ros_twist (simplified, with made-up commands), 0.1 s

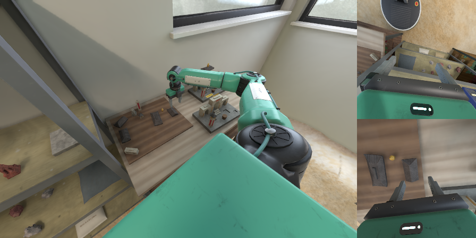R 593 -445 946, 1 0 -100, -7 -100 0, 62. L 316 279 1222, 0 0 -100, 0 100 0, 110. Base. Head -41 48. Camera 114 -52 1478, 50 -44 -75, -66 -75 0

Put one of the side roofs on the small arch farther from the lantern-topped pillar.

right_twist: {linear: {x: 0.030, y: 0.044, z: -0.105}, angular: {x: -0.04, y: 0.01, z: -0.10}}
right_gripper: {position: 0.062}
left_twist: {linear: {x: 0.000, y: 0.000, z: 0.000}, angular: {x: 0.00, y: 0.00, z: 0.00}}
left_gripper: {position: 0.110}
cmd_vel: {linear: {x: 0.000, y: 0.000}, angular: {z: 0.00}}
head: {pan: 0.00, tilt: 0.00}
